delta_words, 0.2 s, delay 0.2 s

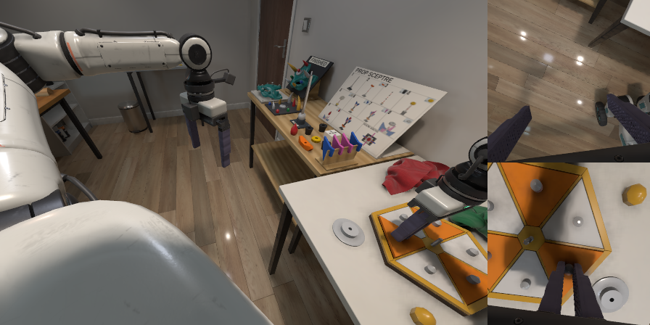R 402 425 224, -6 100 2, -95 -5 -30, 15. L -102 316 425, 0 100 0, 74 0 -67, 128. Base. Camera 468, 0 64 77, 100 0 0

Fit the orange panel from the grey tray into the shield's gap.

R left 2 down 7 tipnear 1 tipright 3 close 14 L right 0 B500500500
